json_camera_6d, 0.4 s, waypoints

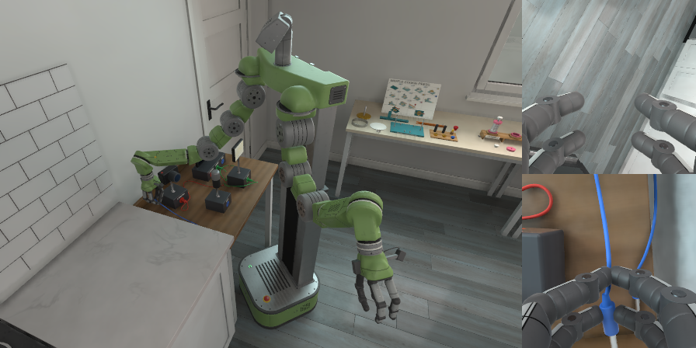R -538 136 1520, 6 80 60, -46 55 -70, 0, tips 18 -3 146, 18 7 148, -18 10 145, -18 -12 146. L 291 336 731, 16 98 6, 16 4 -99, 40, tips 18 28 146, 18 -28 146, -18 -28 147, -18 28 147. Base. Camera 1111, 0 -80 -60
{"right": {"position": [-0.538, 0.136, 1.520], "rotation": [0.886, 0.231, -0.401, -0.459, 0.552, -0.696], "gripper": 0.000, "thumb": [0.018, -0.003, 0.146], "index": [0.018, 0.007, 0.148], "middle": [-0.018, 0.010, 0.145], "ring": [-0.018, -0.012, 0.146]}, "left": {"position": [0.291, 0.336, 0.731], "rotation": [0.974, -0.169, 0.149, 0.158, 0.039, -0.987], "gripper": 0.040, "thumb": [0.018, 0.028, 0.146], "index": [0.018, -0.028, 0.146], "middle": [-0.018, -0.028, 0.147], "ring": [-0.018, 0.028, 0.147]}, "base": [0.000, 0.000, 0.000]}

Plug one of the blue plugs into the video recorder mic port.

{"right": {"position": [-0.477, 0.140, 1.472], "rotation": [0.905, 0.296, -0.304, -0.423, 0.692, -0.585], "gripper": 0.000, "thumb": [0.018, 0.021, 0.130], "index": [0.018, -0.031, 0.121], "middle": [-0.018, -0.022, 0.125], "ring": [-0.018, 0.022, 0.126]}, "left": {"position": [0.292, 0.337, 0.731], "rotation": [0.974, -0.168, 0.150, 0.158, 0.039, -0.987], "gripper": 0.041, "thumb": [0.019, 0.029, 0.147], "index": [0.018, -0.028, 0.146], "middle": [-0.018, -0.029, 0.147], "ring": [-0.018, 0.028, 0.147]}, "base": [0.000, 0.000, 0.001]}
